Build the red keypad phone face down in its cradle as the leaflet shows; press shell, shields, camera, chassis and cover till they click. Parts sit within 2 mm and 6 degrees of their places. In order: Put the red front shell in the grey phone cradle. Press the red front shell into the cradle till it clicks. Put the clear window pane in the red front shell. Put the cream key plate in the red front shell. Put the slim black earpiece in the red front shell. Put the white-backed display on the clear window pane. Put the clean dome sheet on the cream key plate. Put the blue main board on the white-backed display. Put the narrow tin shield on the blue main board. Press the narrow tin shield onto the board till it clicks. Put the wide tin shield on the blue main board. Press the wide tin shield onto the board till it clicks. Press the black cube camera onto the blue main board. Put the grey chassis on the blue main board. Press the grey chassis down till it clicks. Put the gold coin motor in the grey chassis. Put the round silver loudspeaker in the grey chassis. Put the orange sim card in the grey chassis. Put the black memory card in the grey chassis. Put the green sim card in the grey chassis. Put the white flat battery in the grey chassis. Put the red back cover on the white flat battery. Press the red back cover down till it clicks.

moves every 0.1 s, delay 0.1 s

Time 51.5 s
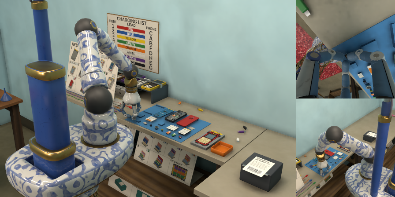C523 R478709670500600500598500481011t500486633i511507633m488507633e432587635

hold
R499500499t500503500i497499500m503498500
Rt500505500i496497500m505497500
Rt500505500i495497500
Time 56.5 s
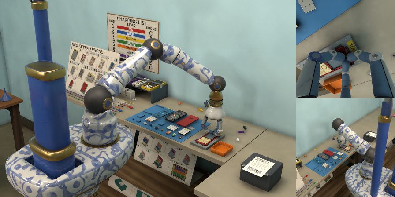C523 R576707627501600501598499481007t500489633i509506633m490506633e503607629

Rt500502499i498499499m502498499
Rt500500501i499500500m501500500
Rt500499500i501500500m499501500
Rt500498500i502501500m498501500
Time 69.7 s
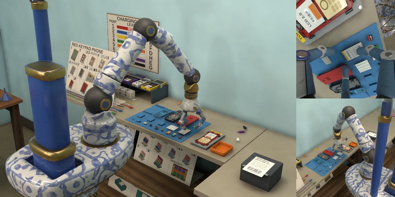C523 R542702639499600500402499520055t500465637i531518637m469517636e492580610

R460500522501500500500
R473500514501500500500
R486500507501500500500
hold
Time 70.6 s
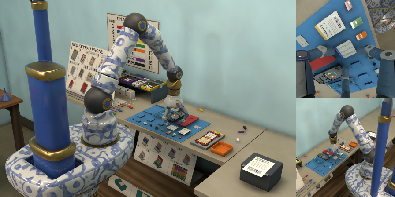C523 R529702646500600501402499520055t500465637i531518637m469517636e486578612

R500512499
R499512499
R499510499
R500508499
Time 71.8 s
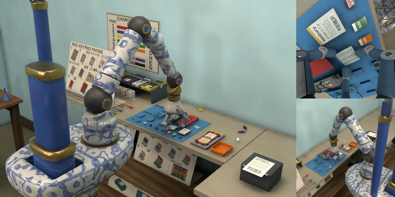C523 R529709646500600501402499520046t500470633i527515633m473516633e489581615

Rt500499502i498499499m502498499
hold
Rt500502499i497499498m503499498
Rt500502498i497498499m504499499
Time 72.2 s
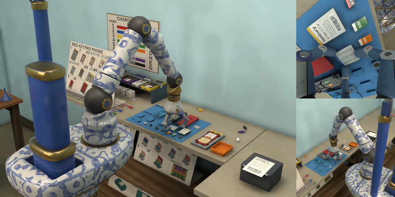C523 R529709646500600501402499520047t500468635i527515632m473515633e489581615

hold
Ri497499499m503498499
hold
R499498499m503498498
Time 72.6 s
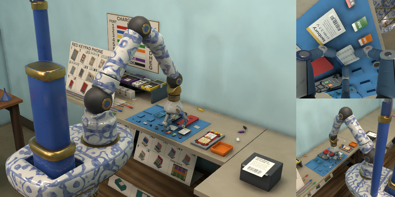C523 R529709646500600501402499520046t500468633i527515633m473515633e489581615

R499494499t500502499i497499499
R502489497e498499501
R506486493e498498498
R515487484e505499493
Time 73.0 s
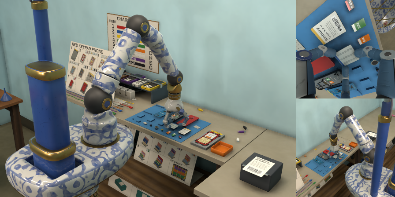C523 R531705645500600501402499520046t500469633i526515633m473515633e487579613

R527491471e515503489
R537496462e522507486
R541500457e526510485
R541501457
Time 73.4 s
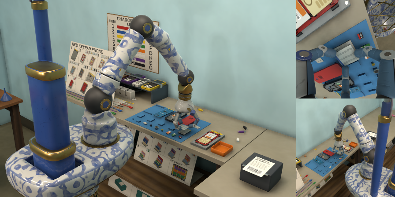C523 R546702630499600501402499519046t500469633i526515633m473515633e494580606

R542501456
R536502462
R526504472
R515506483
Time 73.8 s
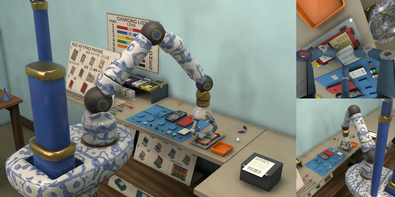C523 R562703614499600501402499520046t500469633i526515633m473515633e504584598

R506505492
R501503498
R499501500
hold
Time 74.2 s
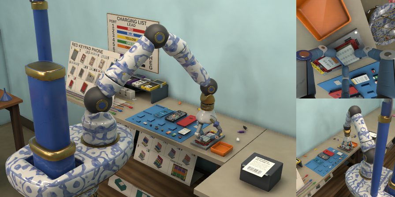C523 R564705612500600501402500520046t500469633i526515633m473515633e506585597

hold
R499503500500502499500t500501500
R499506500499503499500m503499499
R499506500i498499499
R499504499500501500500m502499499
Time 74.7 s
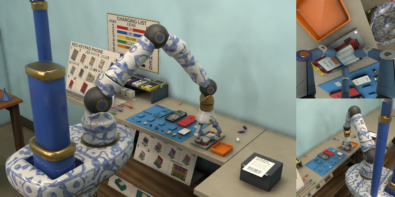C523 R564707613501600500402501522046t500469633i526515633m473515633e506586599

hold
hold
R499501499500501499500
R499501498
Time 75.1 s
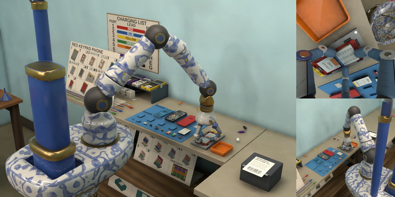C523 R564707613501600500403501523046t500469633i526515633m473515632e506586599

hold
hold
Rm502499500
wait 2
R499499499t500501500i499500500m501500500
R499498499t500499500i500499500m501500500
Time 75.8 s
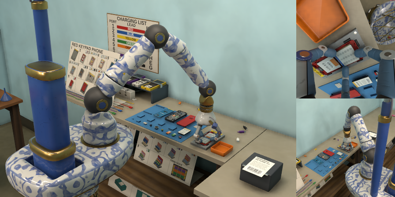C523 R564707612501600500403501524046t500469633i526515633m473515633e506586598

R499498499t500499501i501500500m499500500
Ri502501501m498501502
R499498499t500498503i503502502m497501503
R499497499t500499501i503502503m497502503
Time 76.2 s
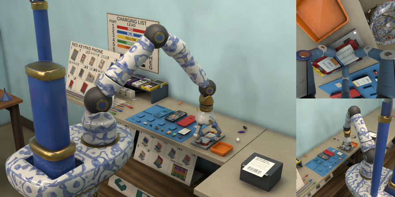C523 R564706612501600500403501524049t500467634i528515634m471516634e506586598

R500497499t500499501
R500498499t500499500i501501502m499501501
hold
R499499499
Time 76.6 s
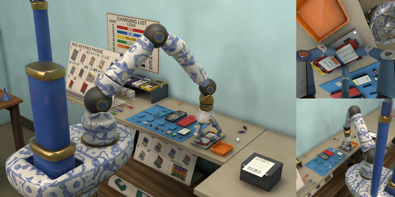C523 R564705612501600500403501524053t500466635i530517636m470517636e505585598

hold
Rt500499501
R499500500
R499497500
R499494500t500498502i502502503m498501503
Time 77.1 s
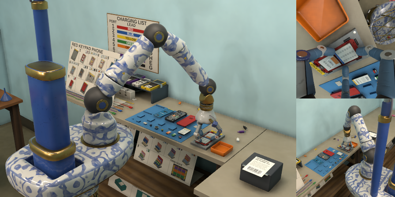C523 R564705612501600500403501524054t500465636i530517636m470517636e505585598

R497493502t500498502
R494494507m498501503
R484496521i501500501
R474498535500501500500
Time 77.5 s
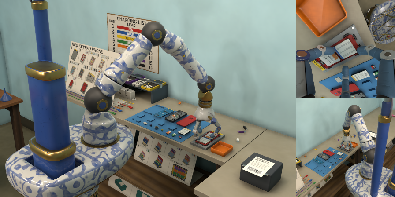C523 R560702617501600500403501524059t500463638i532519639m467519639e502583600

R468499545
R464499550t500499501
R461499553500500501500
R462499552
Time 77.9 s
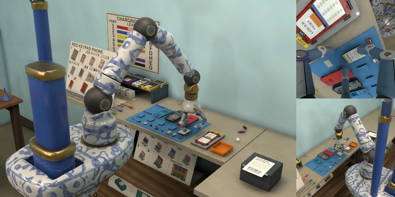C523 R545702639501600500403501525060t500462639i533519640m467519640e493581609

R462500552501501501500e482506529
R462500553
R462499553
R463499552
